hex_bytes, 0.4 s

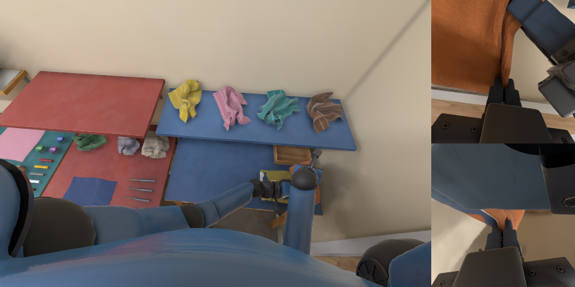R 404 727 314, 52 69 50, -84 32 44, 7. L 381 740 209, 100 5 -8, 5 -100 -8, 8. Base. Camera 1731, 0 86 52, 100 0 0

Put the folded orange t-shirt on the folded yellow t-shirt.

89275C8EF94882394CF4E8147F683073A8A485BF30800800800
